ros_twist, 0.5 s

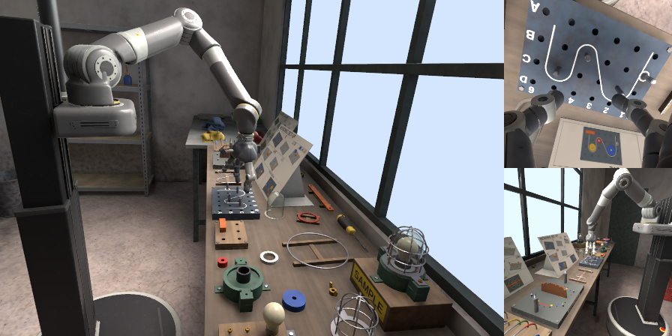R 543 -1 100, 0 6 -100, -5 100 6, 67, tips 0 -46 175, 30 123 159, 0 44 178, -30 124 157. Base. Camera 149 -1012 531, 37 87 -32, 93 -37 6

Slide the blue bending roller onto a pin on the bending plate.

twist: {linear: {x: -0.026, y: -0.241, z: -0.004}, angular: {x: -0.02, y: 0.01, z: -0.15}}
gripper: {position: 0.068}
thumb: {thumb_x: 0.000, thumb_y: 0.000, thumb_z: 0.000}
index: {index_x: 0.000, index_y: 0.000, index_z: 0.000}
middle: {middle_x: 0.000, middle_y: 0.000, middle_z: 0.000}
ring: {ring_x: 0.000, ring_y: 0.000, ring_z: 0.000}
cmd_vel: {linear: {x: 0.000, y: 0.000}, angular: {z: 0.000}}
